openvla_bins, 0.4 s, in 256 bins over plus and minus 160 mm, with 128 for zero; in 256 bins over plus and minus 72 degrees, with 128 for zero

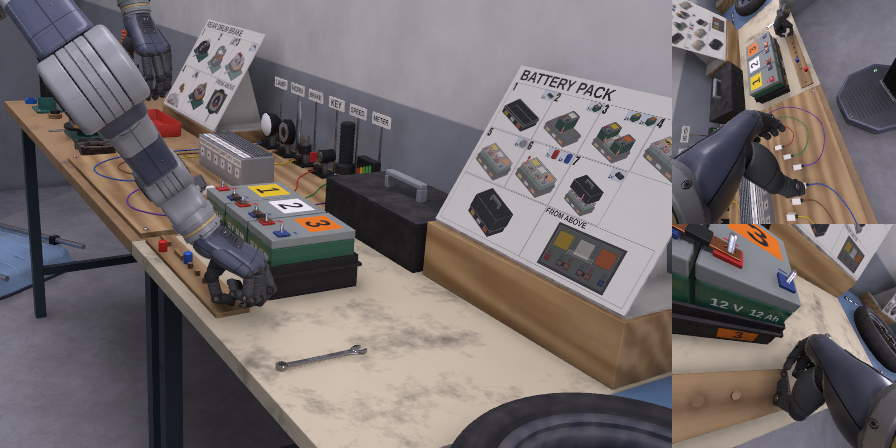R -147 131 1228, -6 94 33, 100 7 -3, 6, tips 17 32 106, 18 62 108, 6 43 74, -10 40 66, -22 39 60. L -409 -288 1641, -24 84 48, -68 -50 54, 85, tips 15 3 124, 21 -97 125, 4 -97 125, -12 -98 122, -27 -94 107. Base. Camera 534, 6 -94 -32

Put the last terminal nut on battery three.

128 128 128 128 128 128 0 128 132 128 129 122 128 128 128 128 128 128 128 128 128 128 128 128 128 128 128 128 226 128 128 128 128 128 128 128 128 128 128 128 128 128 128 128 128 128 128
